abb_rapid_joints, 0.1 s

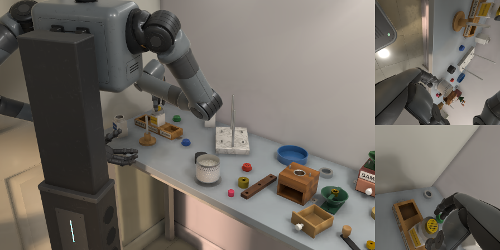R joints 18 27 -58 107 -2 -72 61, 488 -19 123, 0 0 -100, 99 14 0, 54, tips 17 11 123, 27 82 125, 6 82 125, -13 40 66. L joints -57 29 -41 123 96 -31 42, 100 -67 143, 20 -91 35, -35 27 90, 96, tips 17 13 122, 29 -106 123, 6 -107 125, -18 -107 121. Torso joints 867. Base. Camera -967 -681 818, 84 30 -45, 34 -94 0
T_ROB_R: MoveAbsJ [17.7,27.4,-58.1,107.4,-2.5,-72.1,60.8], vmax, fine, tool0;
T_ROB_R: g_MoveTo 54.4;
T_ROB_R: Set_thumb [16.8,10.9,123.3];
T_ROB_R: Set_index [26.7,81.8,124.8];
T_ROB_R: Set_middle [5.6,81.8,124.8];
T_ROB_R: Set_ring [-13.1,39.9,66.1];
T_ROB_L: MoveAbsJ [-57.3,29.4,-41.0,123.2,95.5,-30.9,41.9], vmax, fine, tool0;
T_ROB_L: g_MoveTo 96.0;
T_ROB_L: Set_thumb [16.9,12.7,121.9];
T_ROB_L: Set_index [29.1,-106.0,123.5];
T_ROB_L: Set_middle [5.6,-106.9,124.6];
T_ROB_L: Set_ring [-18.0,-107.0,121.0];
Set_torso [867.2];
Set_base [0.0,0.0,0.0];

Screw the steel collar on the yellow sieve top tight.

T_ROB_R: MoveAbsJ [16.5,28.5,-58.1,109.3,-2.6,-71.9,60.4], vmax, fine, tool0;
T_ROB_R: g_MoveTo 54.7;
T_ROB_R: Set_thumb [17.0,10.4,123.2];
T_ROB_R: Set_index [27.3,82.2,124.7];
T_ROB_R: Set_middle [5.6,81.9,124.8];
T_ROB_R: Set_ring [-13.3,39.9,66.2];
T_ROB_L: MoveAbsJ [-57.4,29.4,-41.0,123.2,95.6,-30.8,41.9], vmax, fine, tool0;
